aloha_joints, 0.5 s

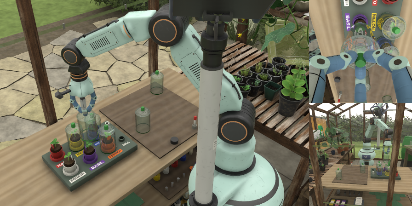R joints -30 30 87 -2 61 62, 476 273 290, -1 -1 -100, 86 -51 0, 13, tips 0 -14 146, 12 7 146, -13 7 146. Torso joints 320. Base. Camera -423 753 1076, 58 -55 -60, -68 -73 1
[-0.527, 0.518, 1.511, -0.043, 1.059, 1.078, 0.09, 0.000, -0.014, 0.146, 0.012, 0.007, 0.146, -0.013, 0.007, 0.146, 0.320, 0.000, 0.000, 0.000]

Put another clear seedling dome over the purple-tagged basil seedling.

[-0.543, 0.543, 1.499, -0.043, 1.045, 1.091, 0.00, 0.000, -0.004, 0.141, 0.000, 0.000, 0.139, -0.001, 0.000, 0.139, 0.320, 0.000, 0.000, 0.000]
